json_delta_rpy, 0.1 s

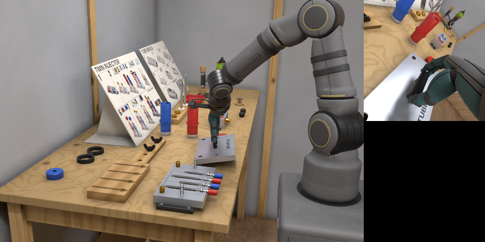R 380 -233 66, -1 0 -100, 11 -99 0, 54, tips 12 7 105, 20 73 105, 5 74 105. Base. Camera 218 947 476, 21 -93 -29, -97 -23 2

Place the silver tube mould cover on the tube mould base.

{"arm": {"position": {"x": 1.5, "y": 14.0, "z": 16.1}, "rotation": {"roll": 0.1, "pitch": 0.2, "yaw": -0.6}, "grip": 0.49}}
